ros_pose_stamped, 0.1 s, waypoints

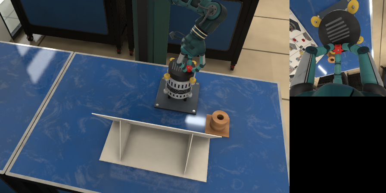R 55 558 212, 1 1 -100, -99 14 0, 24, tips 0 -20 152, 19 11 152, -16 9 151. Base. Camera 614 1116 981, -33 -53 -78, -84 54 -1
pose: {position: {x: 0.0552, y: 0.5582, z: 0.2117}, orientation: {x: -0.657, y: 0.754, z: 0.000, w: 0.004}}
gripper: {position: 0.0239}
thumb: {thumb_x: 0.0000, thumb_y: -0.0204, thumb_z: 0.1516}
index: {index_x: 0.0189, index_y: 0.0109, index_z: 0.1520}
middle: {middle_x: -0.0161, middle_y: 0.0093, middle_z: 0.1511}
base: {forward: 0.0000, left: 0.0000, turn_left: 0.000}

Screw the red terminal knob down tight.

pose: {position: {x: 0.0555, y: 0.5575, z: 0.2115}, orientation: {x: -0.609, y: 0.793, z: -0.001, w: -0.003}}
gripper: {position: 0.0216}
index: {index_x: 0.0177, index_y: 0.0106, index_z: 0.1516}
middle: {middle_x: -0.0161, middle_y: 0.0095, middle_z: 0.1514}
